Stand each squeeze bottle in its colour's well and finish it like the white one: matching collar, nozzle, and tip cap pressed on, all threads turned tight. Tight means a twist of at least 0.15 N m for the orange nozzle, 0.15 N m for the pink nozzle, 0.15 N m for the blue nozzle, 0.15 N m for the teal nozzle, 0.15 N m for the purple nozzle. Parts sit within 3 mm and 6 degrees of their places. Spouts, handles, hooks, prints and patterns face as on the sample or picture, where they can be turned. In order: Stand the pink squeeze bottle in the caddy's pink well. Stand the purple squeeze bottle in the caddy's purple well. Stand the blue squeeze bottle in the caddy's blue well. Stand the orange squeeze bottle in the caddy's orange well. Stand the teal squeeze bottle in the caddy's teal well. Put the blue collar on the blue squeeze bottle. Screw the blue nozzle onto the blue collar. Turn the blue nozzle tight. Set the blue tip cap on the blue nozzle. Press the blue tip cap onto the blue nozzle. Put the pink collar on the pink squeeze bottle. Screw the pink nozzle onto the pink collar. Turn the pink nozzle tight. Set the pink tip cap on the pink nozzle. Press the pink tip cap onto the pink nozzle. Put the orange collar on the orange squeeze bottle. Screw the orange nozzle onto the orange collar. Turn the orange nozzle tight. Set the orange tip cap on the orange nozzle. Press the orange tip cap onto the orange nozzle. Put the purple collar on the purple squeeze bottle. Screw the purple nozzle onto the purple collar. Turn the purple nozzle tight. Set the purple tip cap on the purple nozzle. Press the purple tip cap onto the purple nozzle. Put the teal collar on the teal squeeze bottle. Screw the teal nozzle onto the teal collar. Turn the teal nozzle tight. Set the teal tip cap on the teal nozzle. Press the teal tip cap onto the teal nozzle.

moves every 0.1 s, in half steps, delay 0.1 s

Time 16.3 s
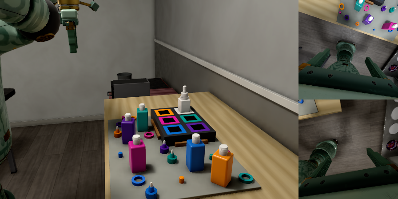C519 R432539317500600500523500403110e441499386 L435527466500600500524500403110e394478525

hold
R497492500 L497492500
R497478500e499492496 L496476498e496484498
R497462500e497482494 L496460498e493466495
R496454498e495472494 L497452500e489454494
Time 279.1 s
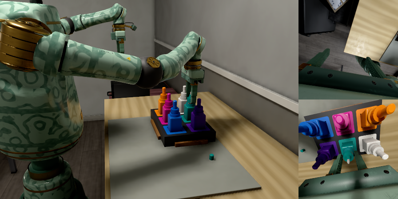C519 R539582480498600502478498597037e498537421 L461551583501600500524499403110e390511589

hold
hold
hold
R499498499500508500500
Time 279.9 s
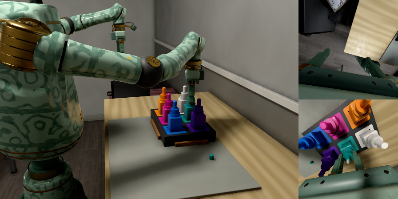C519 R539582480498600501521499598029e498537421 L461551583501600500524499403110e390511589

R500500500501612499500
R500500500501610499500
R500502500501612499500
R501502499501612499500
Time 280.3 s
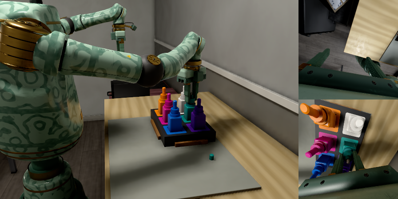C519 R539582480499600501586501550029e499536420 L461551583501600500524499403110e390511589

R501502499501612499500
R501502499500612497500
R501500499500610497500
R501500499501610499500
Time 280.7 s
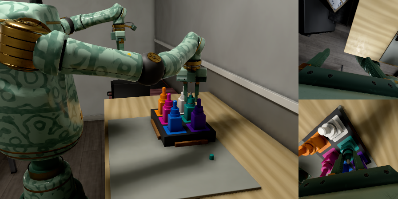C519 R539583480499600501595502470029e499535420 L461551583501600499524499403110e390511589

R501500499499612499500
R501500499499612499500
R500500497500612497500
R500500497500612497500
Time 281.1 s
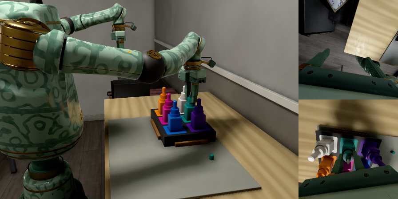C519 R539583480498600501542501409029e500533420 L461551583501600499524499403110e390511589

R501500499499612499500
R500500500500612500500e504484499
R499500499500610500500
R499500499500612500500
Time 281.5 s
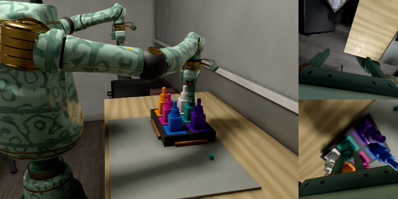C519 R539583480498600501470500404029e501531419 L461551583501600499524499403110e390511589

R499500499500612500500
R499500501500602500500
R499500501500564500500
R497500500500524500500
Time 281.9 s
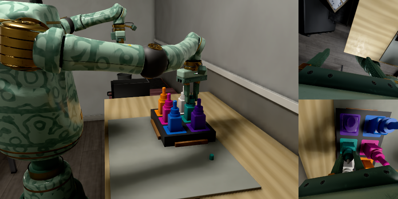C519 R539583480498600501408499461029e501529418 L461551583501600500524499403110e391511589

hold
hold
R500500500500500500510
R500500500500500500508
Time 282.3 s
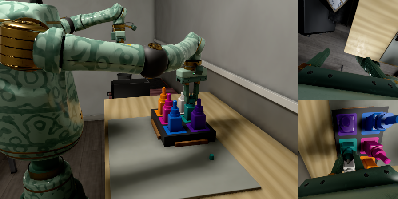C519 R539583480499600501406499465029e501529418 L461551583501600500524499403110e390511589

hold
hold
R499498499500492500500
R499498499500454500500
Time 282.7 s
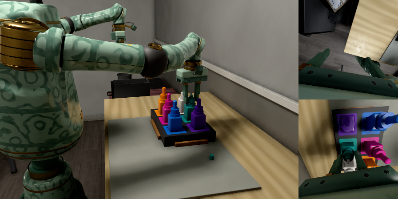C519 R539583480499600501406499465037e501529418 L461551583501600499524499403110e390511589

R499498499499412501500
R499500499499392501500
R500500500500390500500
R500498500500388500500
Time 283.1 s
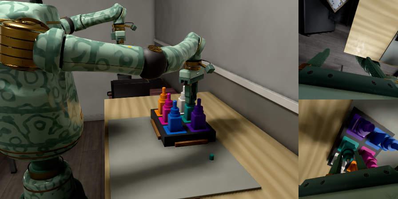C519 R539583480498600501446499416037e501530419 L461551583501600499524499403110e390511589

R499498499499388499500
R499500499499388499500
R501500499499388501500
R500500500499388501500
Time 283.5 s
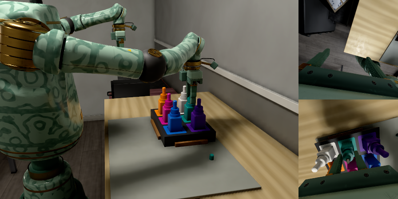C519 R539583480499600501526501404037e500532419 L461551583501600499524499403110e390511589

R499500499500390500500
R499498499500390500500
R500498500500388500500
R500500500499388499500
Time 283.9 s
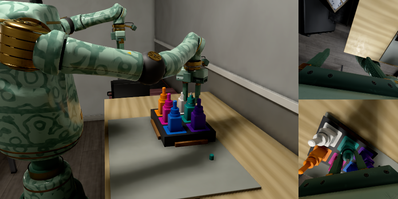C519 R539583480499600501584502445037e500534419 L461551583501600499524499403110e390511589

R499500499499390499500
R499500499499390501500
R499498499499388501500
R500498500500388500500
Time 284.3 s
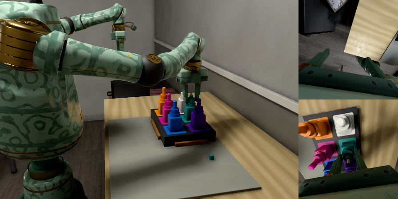C519 R539583480499600501594501535037e499536420 L461551583501600500524499403110e390511589

R499498501500388500500
R499500499500388500500
R499500499500388500500
R500498500500390500500
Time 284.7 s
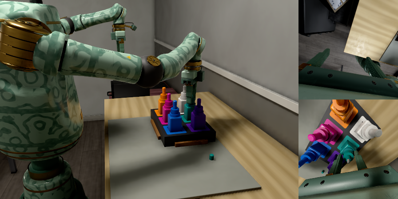C519 R539583480498600501537499593037e498537420 L461551583501600499524499403110e390511589

R499498501500396500500
R499498501500434500500
hold
hold
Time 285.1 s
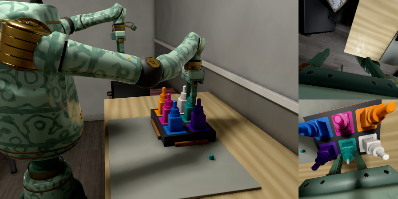C519 R539583480498600501478498597037e498537421 L461551583501600499524499403110e390511589

R500500497500500500477
hold
hold
hold
R499500499500508500500
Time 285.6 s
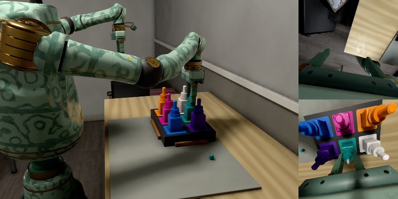C519 R539583480498600502477498597029e498537421 L461551583501600499524499403110e390511589

R499500499500548500500
R499502499500588500500
R500502500500608500500
R500502500500612500500
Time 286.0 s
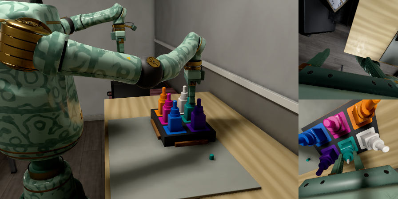C519 R539583480498600502511498599029e498537421 L461551583501600499524499403110e390511589

R499502499499610499500
R499502499499612499500
R500502497500612500500
R500502497500612500500
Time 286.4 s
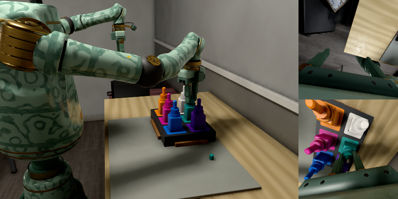C519 R539583480499600501581500559029e499536420 L461551583501600499524499403110e390511589

R500502497500610500500
R500502497500612500500
R500502497500612500500
R500502500500612500500
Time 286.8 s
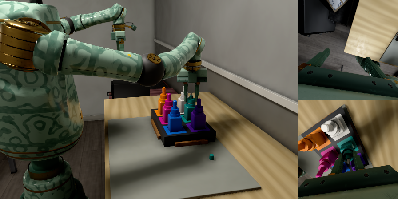C519 R539583480499600501598501480029e499535420 L461551583501600499524499403110e390511589

R500502500499612499500
R499502499499612499500
R500502497501612499500
R500502497501610499500
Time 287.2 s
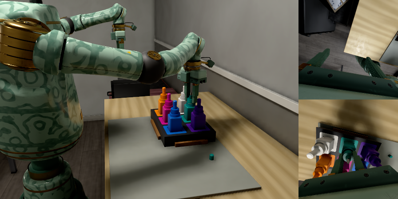C519 R539583480499600500551501414029e500534420 L461551583501600500524499403110e390511589

R500502500500610500500
R500502500500612500500
R500500500500612500500
R499500501501610499500
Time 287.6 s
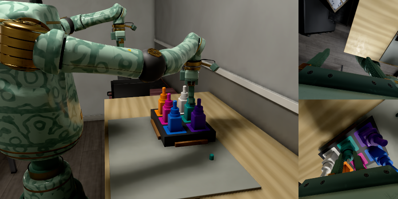C519 R539583480498600501481500402029e500532419 L461551583501600500524499403110e390511589

R499500501501612499500
R499500501500604500500e503486497
R500500500500566500500
hold
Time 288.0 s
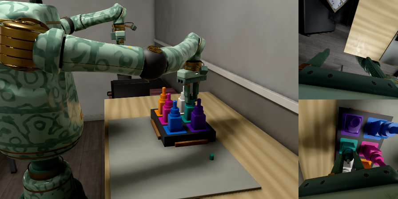C519 R539583480498600501410498456029e501530419 L461551582501600500524499403110e391511589

R500500500501504499500
hold
hold
R499500501500500500510
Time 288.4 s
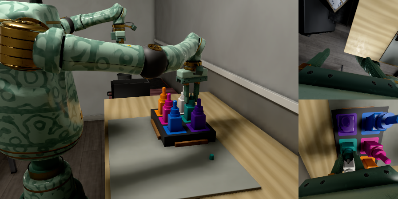C519 R539583480498600501406498466029e501529418 L461551583501600500524499403110e390511589

R499500501500500500508
hold
hold
R500500497500492500500
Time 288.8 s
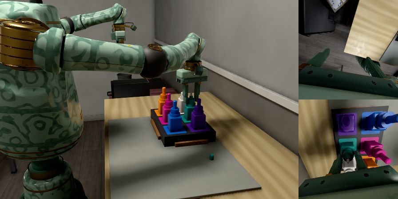C519 R539583480498600501406498466037e501529419 L461551583501600499524499403110e390511589

R500500497500454500500
R499498499500412500500
R500498500500392500500
R500498500499388499500
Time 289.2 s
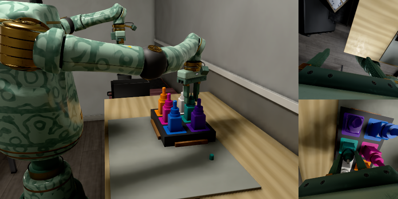C519 R539584480498600501417499445037e501530419 L461551583501600499524499403110e390511589

R499500499499388499500
R499500499500388500500
R499500499500390500500
R500498500499390501500
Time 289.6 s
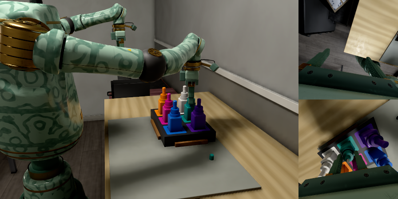C519 R539584480499600501495501400037e500532419 L461551583501600499524499403110e390511589

R500500500497388500500
R500500500499388499500
R499500499500390500500
R499498499500390500500
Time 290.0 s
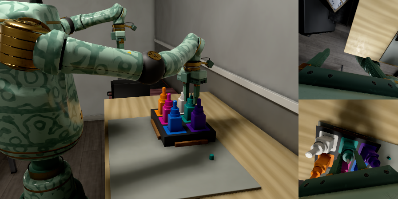C519 R539584480499600501571501429037e500534419 L461551583501600499524499403110e390511589

R499500499499388501500
R500500500499388501500
R500498500500388500500
R499498499500390500500
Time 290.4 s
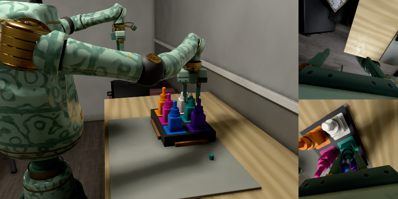C519 R539584480499600501600501505037e499536420 L461551583501600499524499403110e390511589

R499498499499390499500
R499500501500388500500
R499500501500388500500
R499500499500388500500
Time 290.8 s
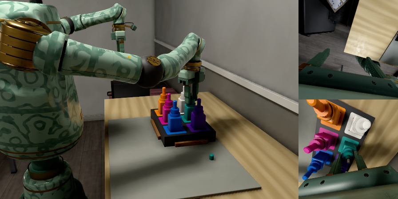C519 R539583480499600501572500570037e498537420 L461551583501600500524499403110e390511589

R499498499500390500500
R500498500500396500500
R500498500500434500500
hold
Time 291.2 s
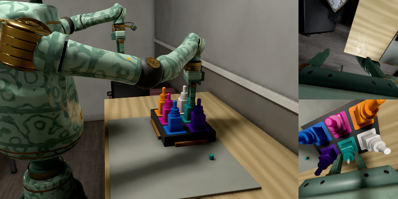C519 R539583480498600502488498599037e498538421 L461551583501600500524499403110e390511589

hold
R499500499500500500477
hold
hold
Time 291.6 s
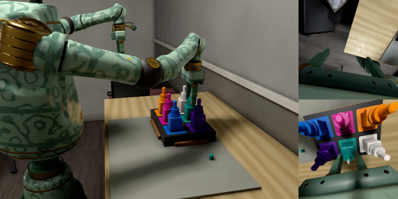C519 R539583480498600502478498597035e498538421 L461551583501600500524499403110e390511589

R500498500
R500498500500508500500
R500500500501548499500
R500500500501588499500
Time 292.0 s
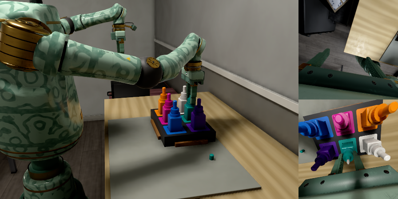C519 R539583480498600501480498598029e498538421 L461551583501600500524499403110e390511589

R500500500501608499500
R500500500500610500500
R501500499500612500500
R501500499500612497500
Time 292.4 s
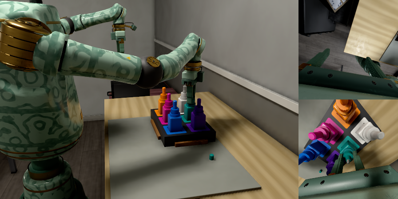C519 R539583480498600502550500587029e498537421 L461551583501600499524499403110e390511589

R501500499500612497500
R500502500500610497500
R501502499500610497500
R501500499500612497500
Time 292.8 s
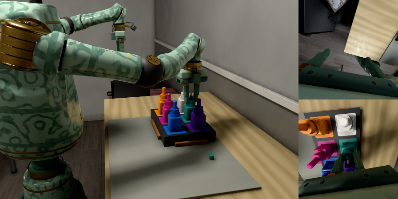C519 R539584480499600501598501521029e499536420 L461551583501600499524499403110e390511589

R501500499500612500500
R500500497500612500500
R500500497500612497500
R500500497500610497500e506488495
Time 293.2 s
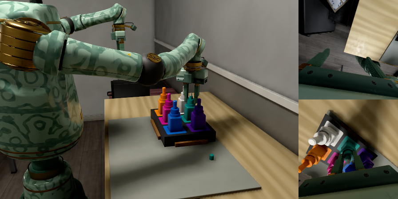C519 R539584480498600501581502442029e499535420 L461551583501600499524499403110e390511589

R501500499499612499500
R501500499500612500500
R499500499499612499500
R499500499499612499500
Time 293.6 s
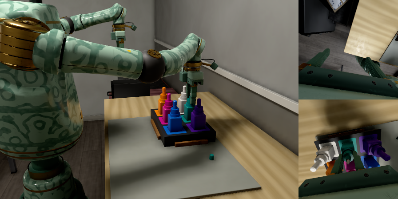C519 R539584480498600501512501401029e500533419 L461551583501600499524499403110e390510589

R499500499500610500500
R499500499500610500500
R499498499500612500500
R499498501500606500500
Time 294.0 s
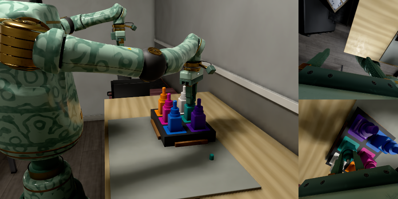C519 R539584480499600501435500424030e501531419 L461551583501600499524499403110e390510589

R499498501500570500500
hold
hold
hold
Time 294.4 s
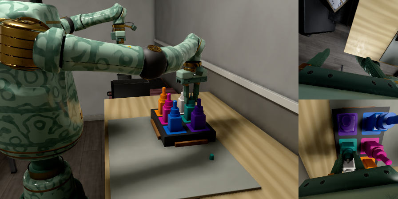C519 R539584480498600501407499464029e501530419 L461551583501600499524499403110e390510589

hold
hold
R500498497
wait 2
R500498497500502500512
hold
R499498499
hold
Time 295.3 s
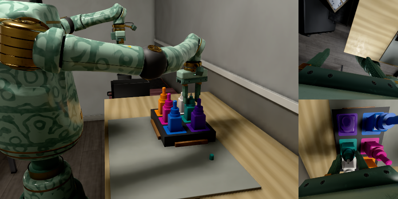C519 R539584480498600501407499464041e501530418 L461551583501600499524499403110e390510589

R497484500500496500500
R499460499500486500500
R501444483500478500500
R504440456500476500500
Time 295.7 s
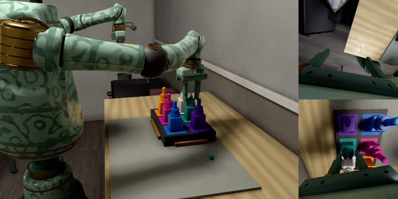C519 R539580480498600501408499461041e501528418 L461551583501600499524499403110e390510589

R508450428500476500489
R512472409500476500500
R513488397499476501500
R513500395499476501500
